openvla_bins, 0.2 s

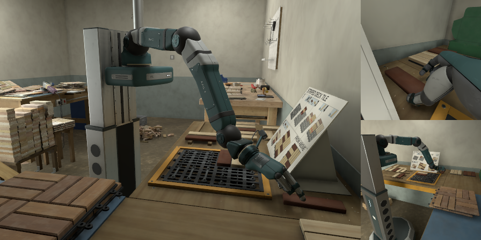R 301 193 689, 65 76 1, 6 -4 -100, 35, tips 15 12 124, 15 81 125, 6 44 74. Base. Camera 366, 0 -98 -22

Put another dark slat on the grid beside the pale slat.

123 132 120 127 131 128 94 128 128 128 128 128 128 128 128 128 128 128 128
